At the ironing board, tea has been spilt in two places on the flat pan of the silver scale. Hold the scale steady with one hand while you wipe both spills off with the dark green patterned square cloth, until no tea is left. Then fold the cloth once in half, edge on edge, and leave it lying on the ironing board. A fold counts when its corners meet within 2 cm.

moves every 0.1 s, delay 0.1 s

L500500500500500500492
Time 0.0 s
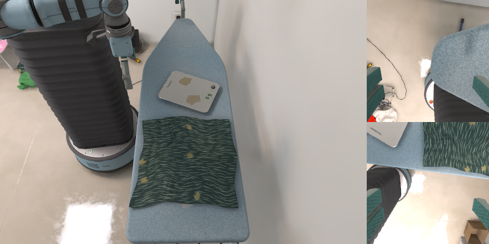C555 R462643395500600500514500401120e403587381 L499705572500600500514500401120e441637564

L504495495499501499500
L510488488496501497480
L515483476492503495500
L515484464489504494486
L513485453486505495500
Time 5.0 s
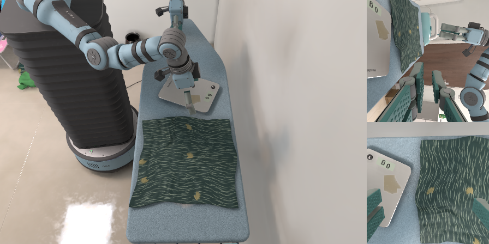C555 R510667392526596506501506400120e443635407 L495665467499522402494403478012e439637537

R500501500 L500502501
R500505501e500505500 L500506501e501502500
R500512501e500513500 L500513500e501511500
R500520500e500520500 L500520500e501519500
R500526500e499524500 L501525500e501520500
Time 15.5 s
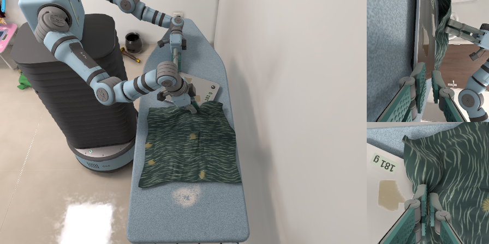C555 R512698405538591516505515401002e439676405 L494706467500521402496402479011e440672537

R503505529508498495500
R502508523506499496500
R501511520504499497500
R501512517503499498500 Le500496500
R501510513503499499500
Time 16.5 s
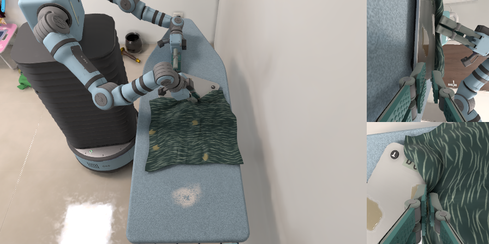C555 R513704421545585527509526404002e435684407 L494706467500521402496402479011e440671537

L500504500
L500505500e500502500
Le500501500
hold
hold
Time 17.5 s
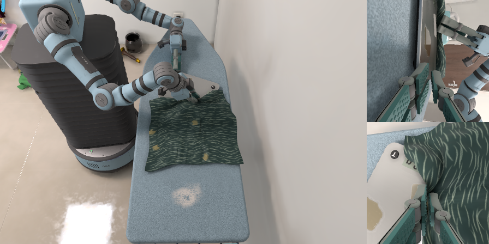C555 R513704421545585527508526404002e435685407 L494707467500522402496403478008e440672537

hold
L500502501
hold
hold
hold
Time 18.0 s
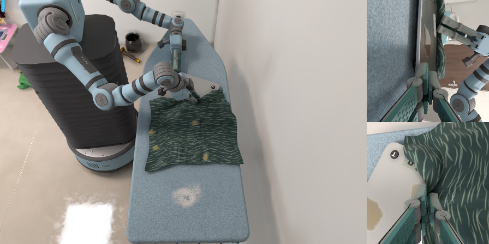C555 R513704421545585527508526404002e435685407 L494706467500522402496402478000e440672537

hold
hold
hold
hold
hold
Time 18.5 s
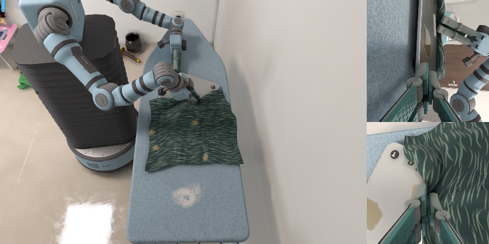C555 R513704421545585527508526404002e435685407 L494706467500522402496402478000e440672537

R500501501 L500501501
R496502502
R489501505501501499500
R485501510
R488501517
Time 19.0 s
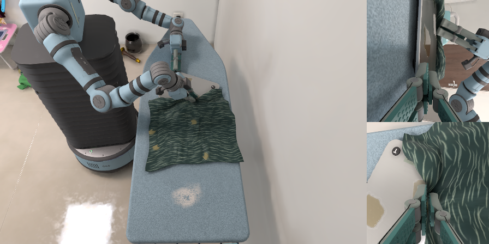C555 R510704422546585527507526404002e433686405 L494706467500522402496402478000e441670537

R496501521 L500502501500500500500
R505501521
R513501516
R518501509
R520501500
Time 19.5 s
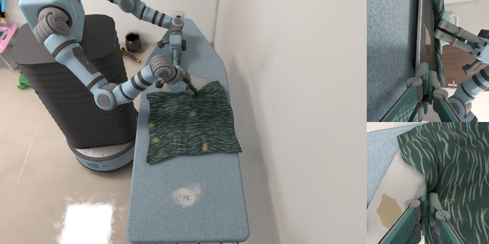C555 R511704431545585528508527404002e435689410 L494706467500521402496402479000e441671537

R518501491
R514501484
R506501479 L500501501
R497501479
R488502482
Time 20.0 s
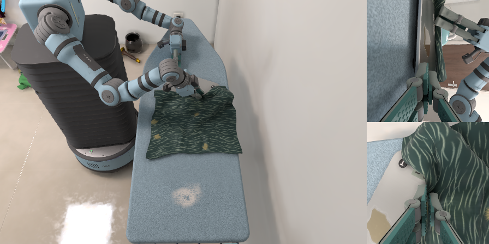C555 R517704425545585528508527404002e439686412 L494706467500521402496402479000e441671537

R483502489
R480502498
R481502507
R485501516 L501502501
R493502520
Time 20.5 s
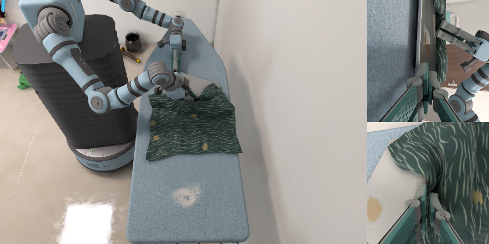C555 R509704423547584527507526404002e431687404 L494706467500521402496402479000e441670537

R503502521
R512502518 L501502500
R518501512
R520501503
R520502493
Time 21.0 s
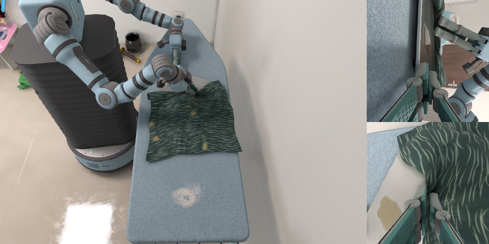C555 R512704431545585528508527404002e436689412 L494706467500521402496402479000e440672537

R515502485
R508502479
R500502478
R491502480
R484502487
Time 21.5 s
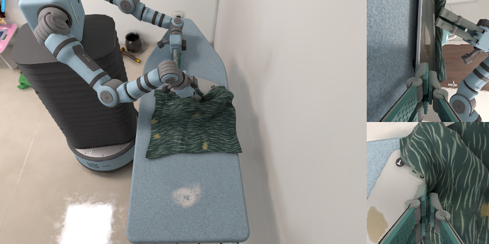C555 R516704424546584528508527404002e439685411 L494706467500521402496402479000e440673537

R481502495
R481502505
R484502513
R489502519
R492502524
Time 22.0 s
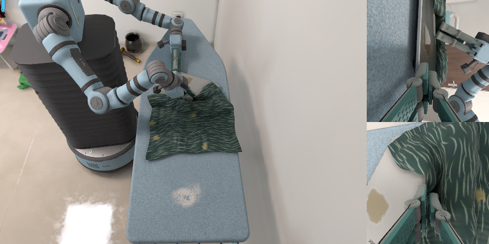C555 R508704425546584527508526404002e431687404 L494706467500521402496402479000e440673537

R493502525
R493502526
R493502526
R493502526
R493502527
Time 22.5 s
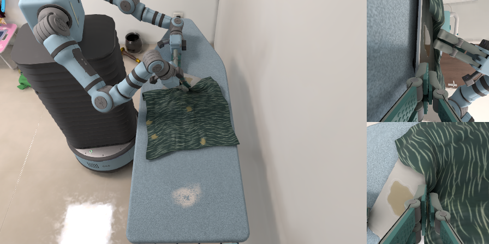C555 R504704437546585527508526404002e431692410 L494706467500521402496402479000e440673537

R493502526
R494502526
R494502526
R495502522
R497502512
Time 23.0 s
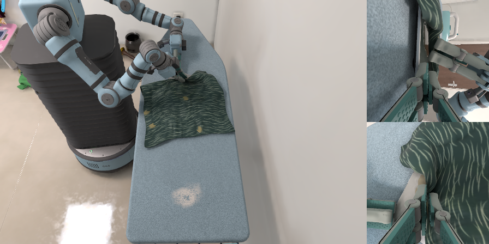C555 R500704450546584527508526404002e433698420 L494706467500521402496402479000e440673537

hold
R500502501
hold
Le501494500
hold
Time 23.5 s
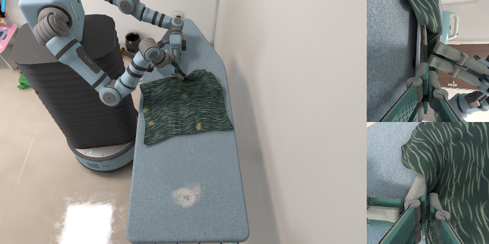C555 R499704452546585527508527404002e434699423 L494706467500521402496402479000e440673537

R501502500
hold
R503502504
R507502512
R513502516500499500500
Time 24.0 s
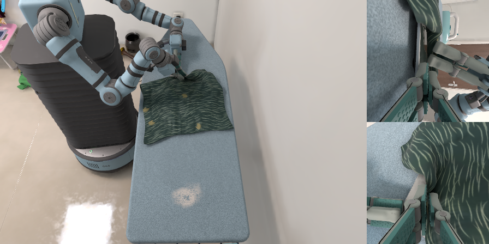C555 R500704453546585527508527404002e434699424 L494706467500521402496402479000e440672537

R519502513
R522502503
R521502493
R516502485
R508502480
